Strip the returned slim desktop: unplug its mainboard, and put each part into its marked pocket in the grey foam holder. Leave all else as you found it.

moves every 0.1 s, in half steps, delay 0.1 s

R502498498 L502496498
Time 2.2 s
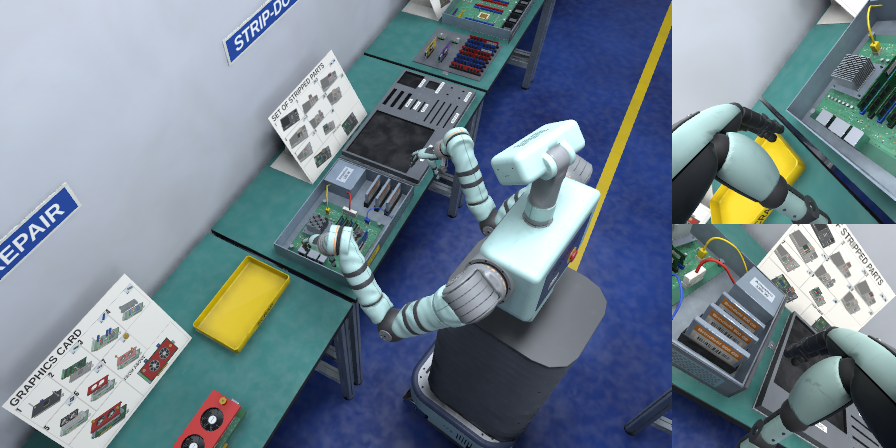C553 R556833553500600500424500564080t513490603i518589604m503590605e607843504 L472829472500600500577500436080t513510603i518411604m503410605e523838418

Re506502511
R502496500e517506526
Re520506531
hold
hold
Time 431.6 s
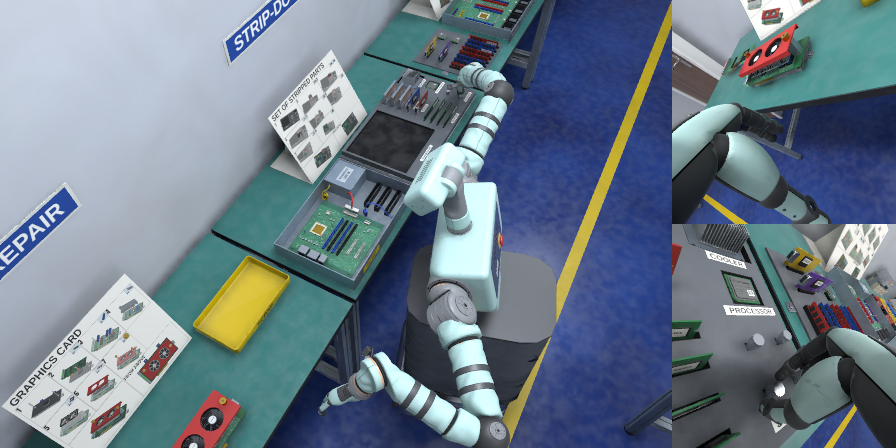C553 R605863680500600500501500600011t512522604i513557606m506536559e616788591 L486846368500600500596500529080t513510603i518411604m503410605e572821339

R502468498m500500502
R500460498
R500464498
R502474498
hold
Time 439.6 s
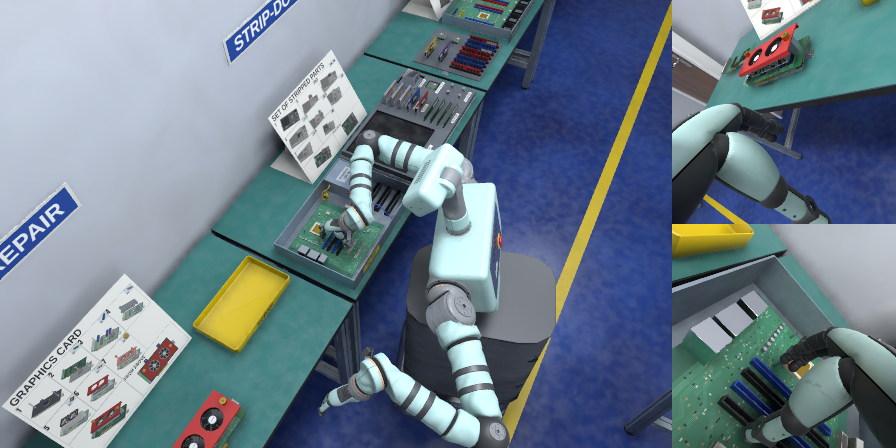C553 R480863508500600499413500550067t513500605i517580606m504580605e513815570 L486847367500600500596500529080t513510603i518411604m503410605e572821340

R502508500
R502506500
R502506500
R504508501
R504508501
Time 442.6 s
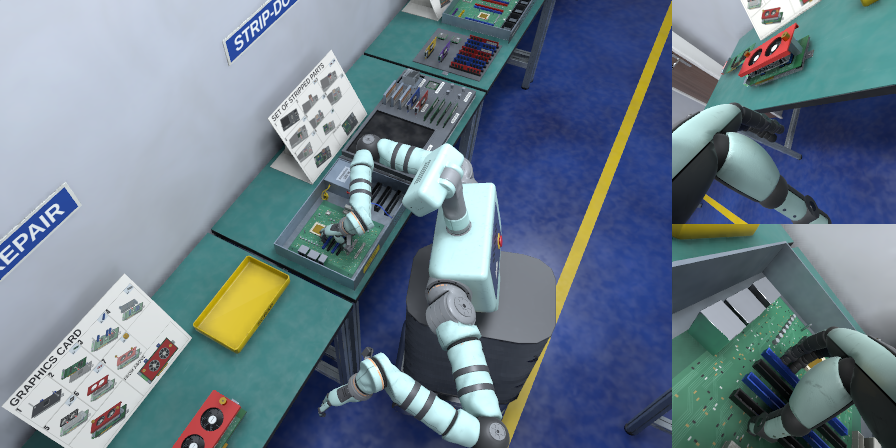C553 R480869508500600500413500550056t513506605i518574605m504575605e513820569 L486847367500600500596500529080t513510603i518411604m503410605e572821340

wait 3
R502500500
hold
hold
R502494500
R500490498
R497490493
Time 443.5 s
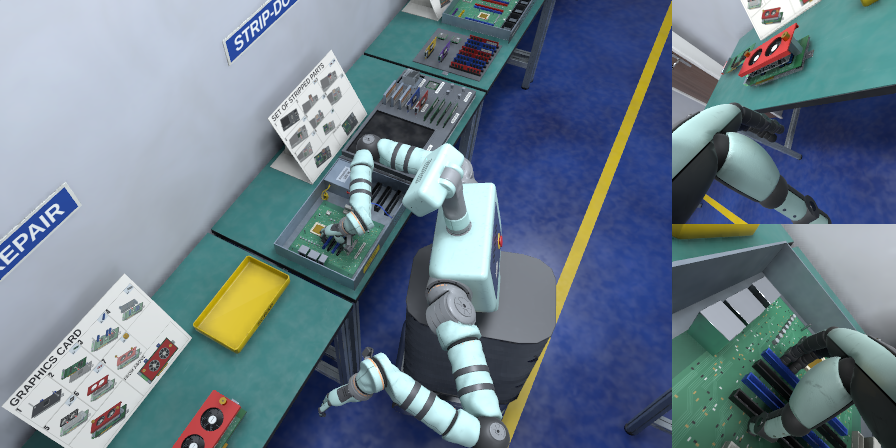C553 R480869508500600500413500550056t513505605i518574605m504574605e513819569 L486847367500600500596500529080t513510603i518411604m503410605e572821340

R496488489
R497486487
R498480489
R499474496
R502472500
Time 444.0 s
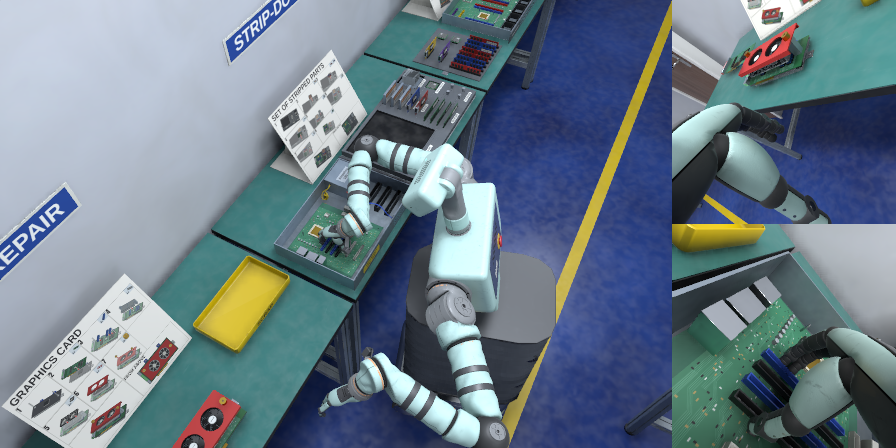C553 R478867505501600500413500550056t513505605i518574605m504574605e511817567 L486847367500600500596500529080t513510603i518411604m503410605e572821340

R502472502
R502474500
R502484500
R502490500
hold
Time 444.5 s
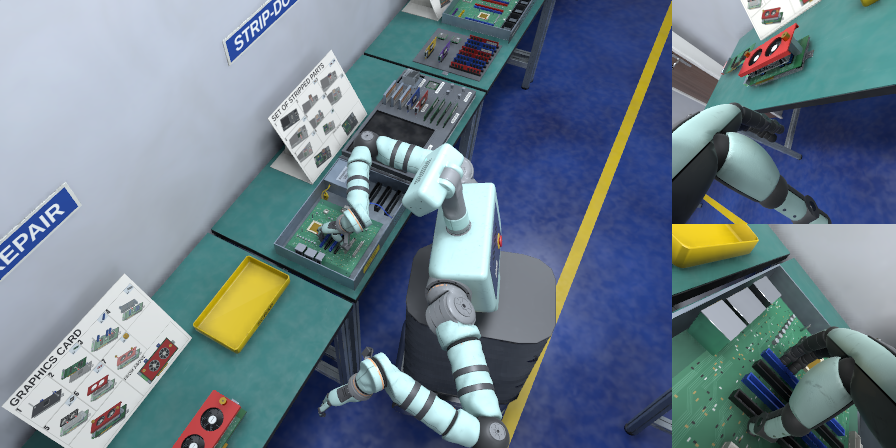C553 R478861505500600500413500550056t513505605i518574605m504574605e511813567 L486847367500600500596500529080t513510603i518411604m503410605e572821340

hold
R504488501
R504480501
R502466502
R502452502e502478500
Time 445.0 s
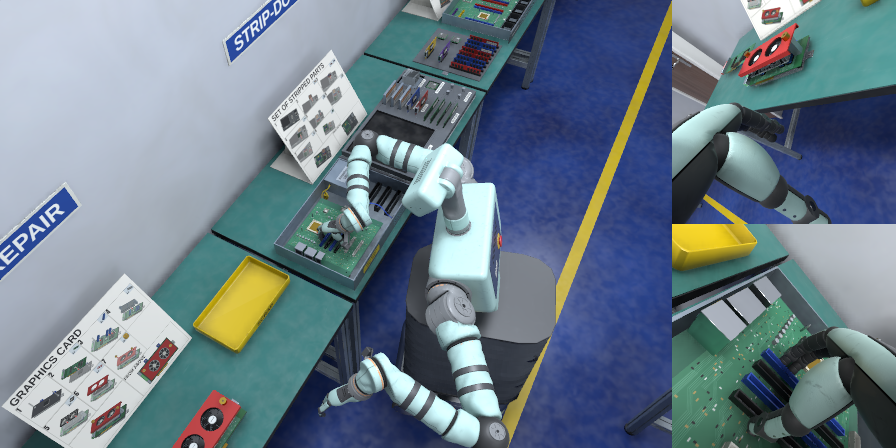C553 R478860505500600500413500550056t513505605i518574605m504574605e511811566 L486847367500600500596500529080t513510603i518411604m503410605e572821340

R504438503e504468501
R504430509e509456506
R508436530e521462527
R512450551e532478545
R515472568e540496555
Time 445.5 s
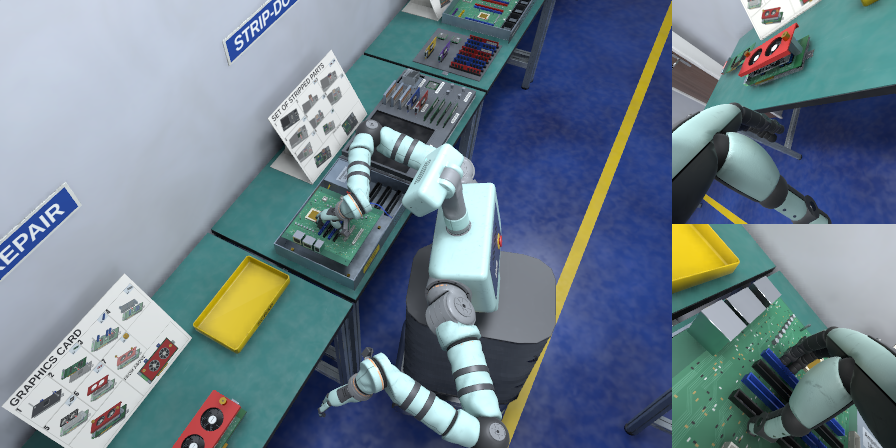C553 R478845508500600500413500550056t513505605i518573605m504574605e514802569 L486847367500600500596500529080t513510603i518411604m503410605e572821340

R515490577
R517496579502500500500
R519498579
R519496577
R521496578t502523497i499485499e565524554
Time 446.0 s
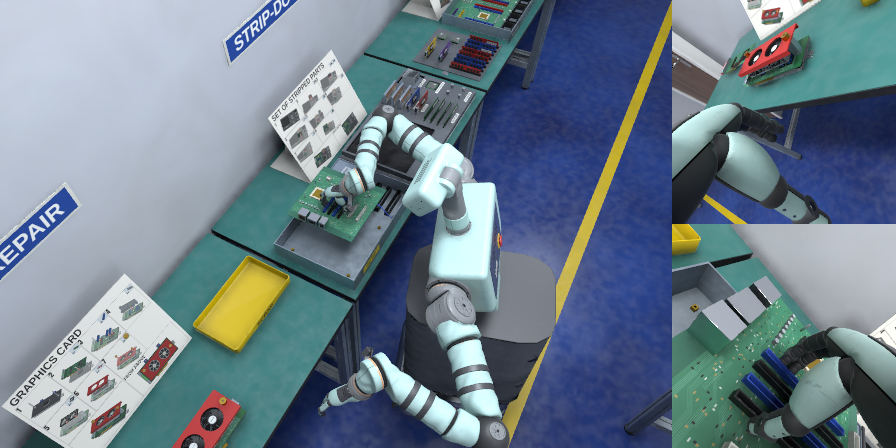C553 R482842528500600500413500549056t513505605i518573605m504574605e528803587 L486847367500600500596500529080t513510603i518411604m503410605e572821340

R523498576
R525498577
R525496577
R528496575502502500500
R530496573
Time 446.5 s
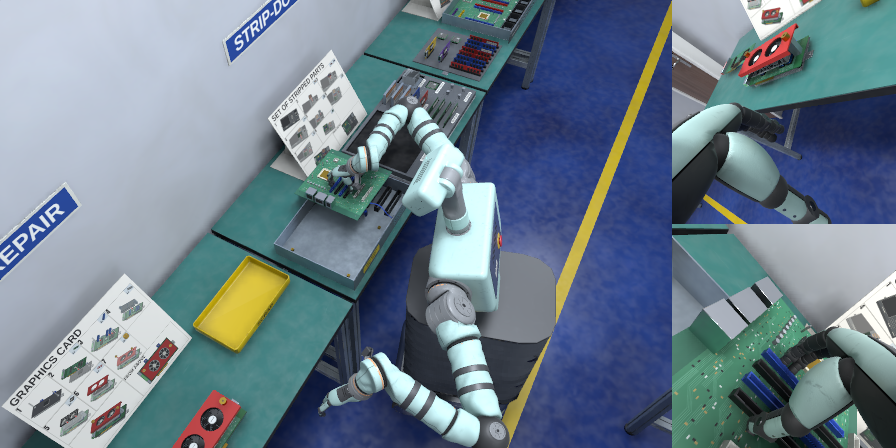C553 R488843549500600500413500549056t514505605i517574605m503574605e549807600 L486846367500600500596500529080t513510603i518411604m503410605e572821340

R532496574
R534498572502500498500
R539498571
R541496570502502500500
R541494568
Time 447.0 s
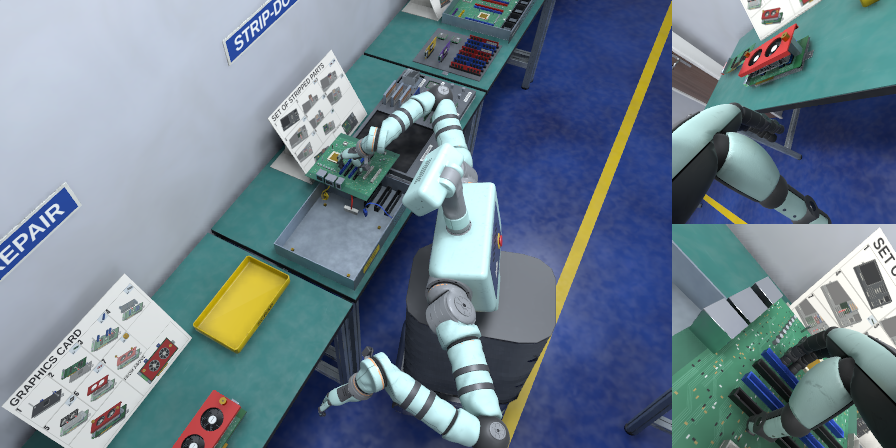C553 R497844570501600501413500550056t514505605i517574605m503574605e575800605 L486846368500600500596500529080t513510603i518411604m503410605e572821340

R544496566t500522497
R546496564
R546494564
R548494563502500500500
R551496561
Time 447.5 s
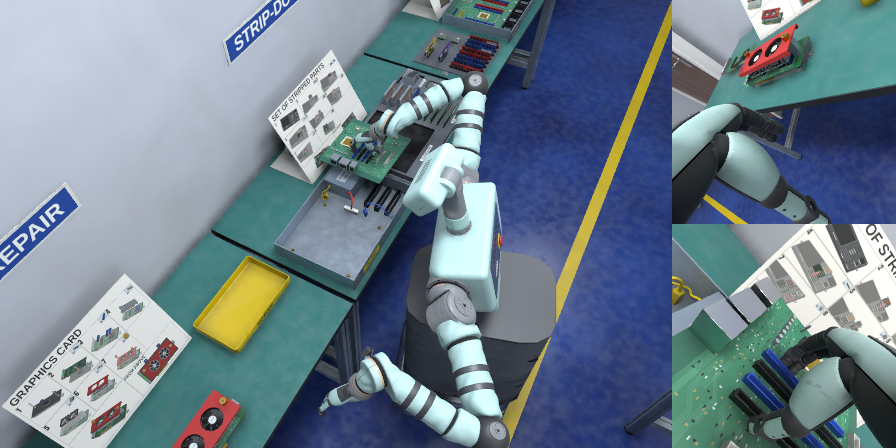C553 R508844588501600502414500550056t513505604i517574605m503574605e598782595 L486846368500600500596500529080t513510603i518411604m503410605e572821340

R551496561
R553496560
R556496558502502500500
R554502558
R550512553e525504489
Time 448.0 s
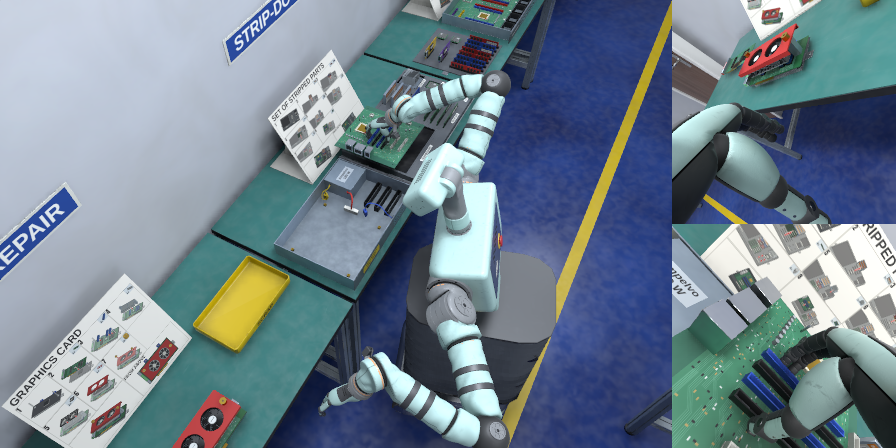C553 R522845605501600503414499550056t513505604i517573605m503574605e611774584 L486846368500600500596500529080t513510603i518411604m503410605e572821339

R542530543
R532544533
R519546518
R509538506
R504526499
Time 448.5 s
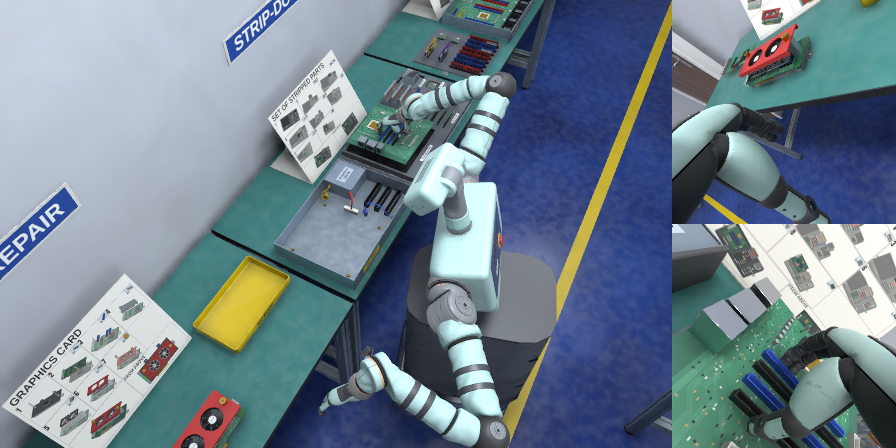C553 R532855616501600503414499551056t513505604i517573605m503574605e613775584 L486846368500600500596500529080t513510603i518411604m503410605e572821339

R502512498
R502502498t500523498
hold
hold
hold
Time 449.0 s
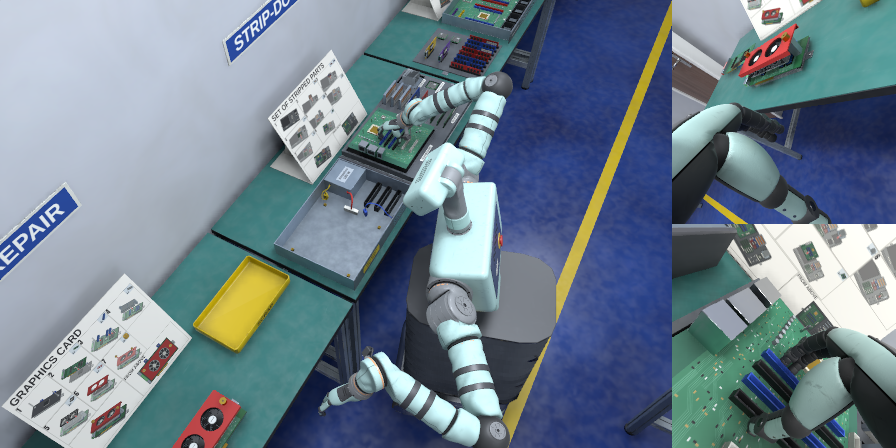C553 R532860616501600503414499551056t513505604i517573605m503574605e612776586 L486846368500600500596500529080t513510603i518411604m503410605e572821339

hold
R500494498
R501492496
R501492496
hold
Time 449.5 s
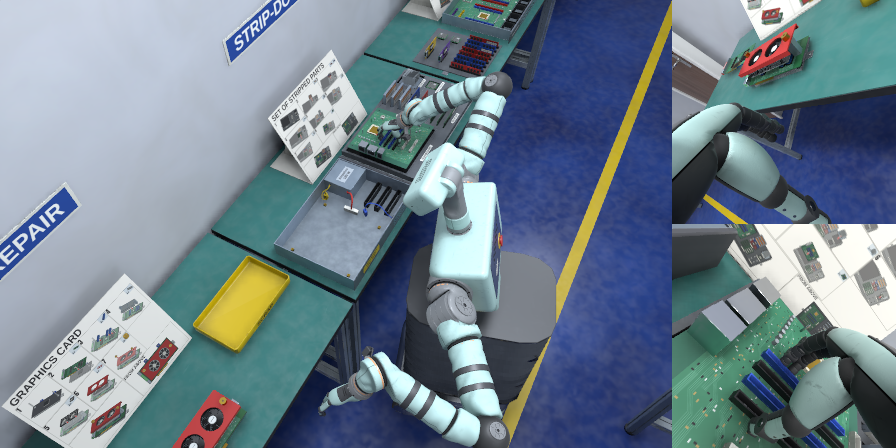C553 R532860616501600503414499551056t512505605i517573605m503574605e612776586 L486846368500600500596500529080t513510603i518411604m503410605e572821339

hold
hold
R502496498
R502500498
R502502498
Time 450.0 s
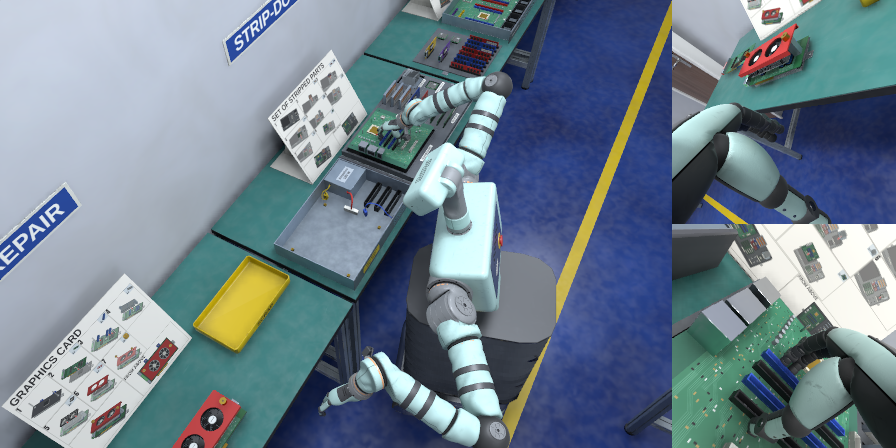C553 R532860616501600503414499551056t512505605i517573605m503574605e612776586 L486846368500600500596500529080t513510603i518411604m503410605e572821339

R500502498
R500502498
R502504498
R503504496
R503504496
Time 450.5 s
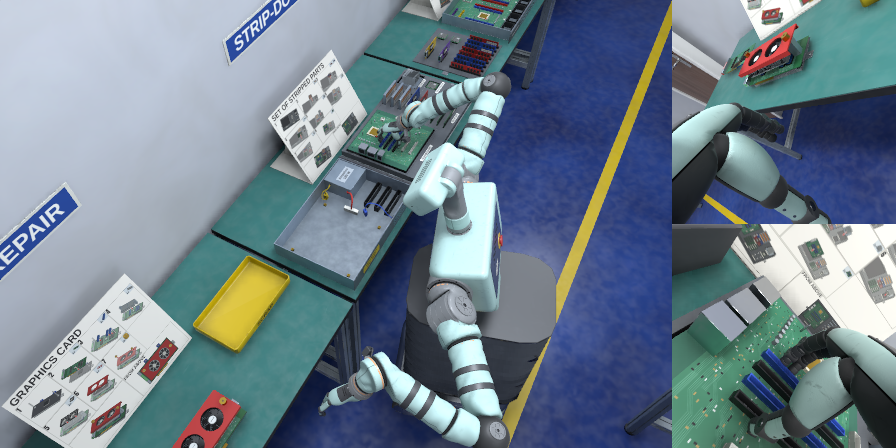C553 R532863616501600503414499551056t512505605i517573605m503574605e611777587 L486846368500600500596500529080t513510603i518411604m503410605e572821339

R502504498
R500502500
R502502498
R502504498
R502504498
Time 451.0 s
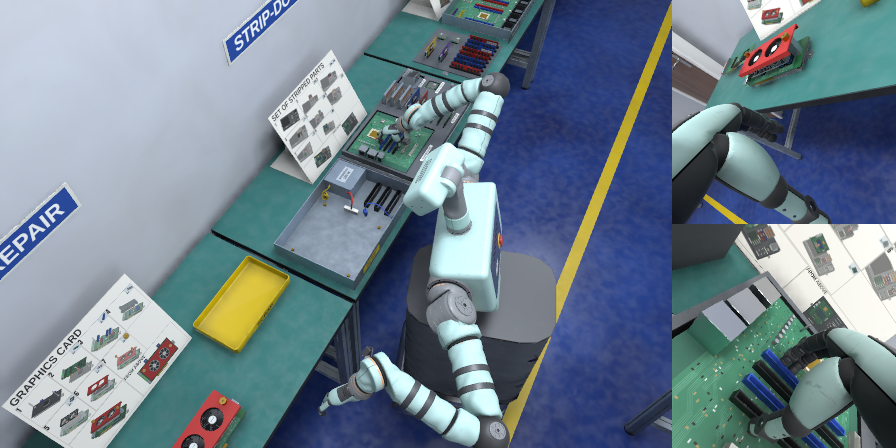C553 R532865616501600503414499551056t512505605i517573605m503574605e610779589 L486846368500600500596500529080t513510603i518411604m503410605e572821339

R502502498
hold
R502494500
hold
hold
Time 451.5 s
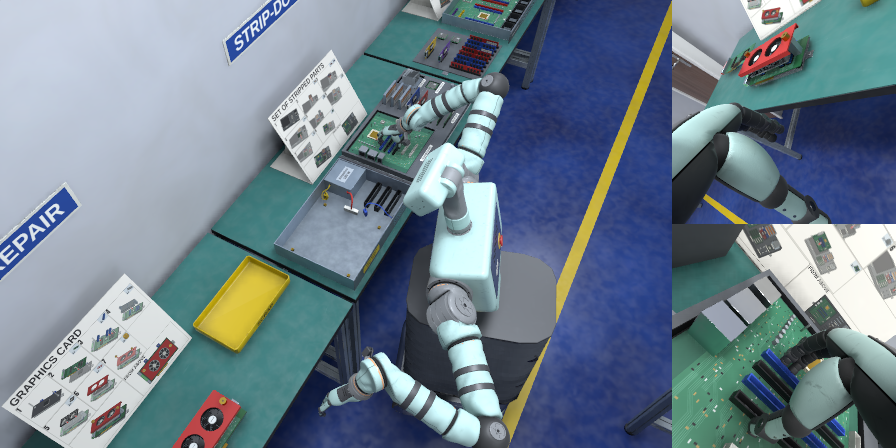C553 R532866616501600503414499551056t512505605i517573605m503574605e610779589 L486846368500600500596500529080t513510603i518411604m503410605e572821339

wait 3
Rt502522498i499486499
R500496498t501511500i500494500m500496500
Rt500499500i501500500m500501500
Ri500501500
Rt500499500i500502500m500502500
R502496498t500499500i500502500m500502500
Rt500497500i500503500m500503500
Rt500495500i500505500m500505500
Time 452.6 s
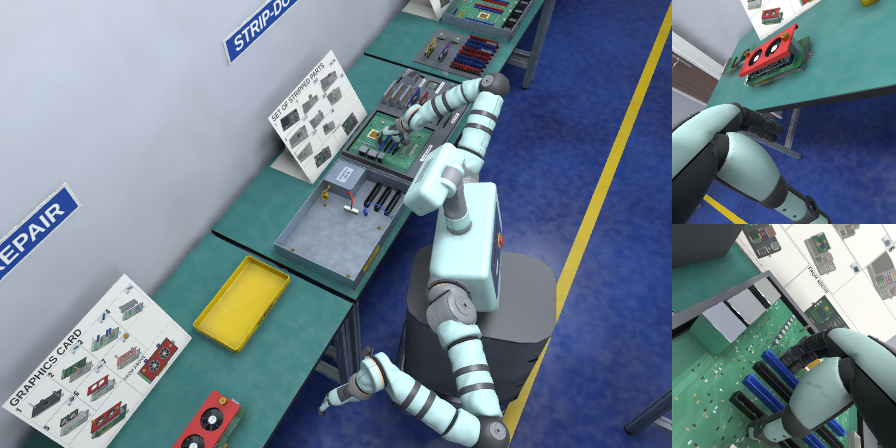C553 R532866616501600503414499551061t512502604i518576605m503576605e610779589 L486846368500600500596500529080t513510603i518411604m503410605e572821339

Rt501496500m500504500
Rt501498500
hold
R502492500
R502482500
R502466500
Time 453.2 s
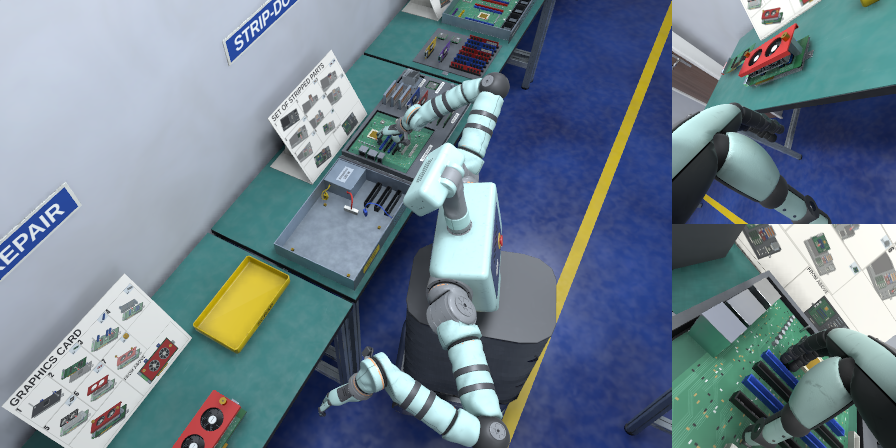C553 R532865616501600503414499551070t513498604i518580605m503581605e610779589 L486846368500600500596500529080t513510603i518411604m503410605e572821339

R502446500
R502430509e513476474
R502422521e519488479
R500424531e517500487
R499432535
